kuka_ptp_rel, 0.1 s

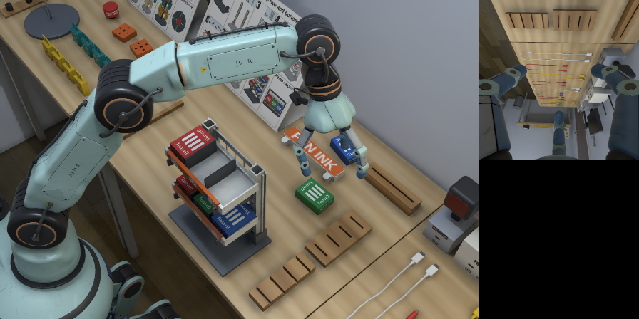R joints 35 23 50 -13 87 -5, 445 -380 1186, -2 -38 -92, 87 -46 17, 104, tips 0 -61 147, 52 30 147, -52 30 147. Torso joints 187. Base. Camera -125 -796 2062, 38 48 -79, 77 -63 -1

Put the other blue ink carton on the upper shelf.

PTP_REL {A1 -0.06, A2 0.08, A3 -0.11, A4 -0.04, A5 0.06, A6 0.04}
GRIP(104.5)
SET_base({forward 3.8, left -5.6, turn_left -0.05})
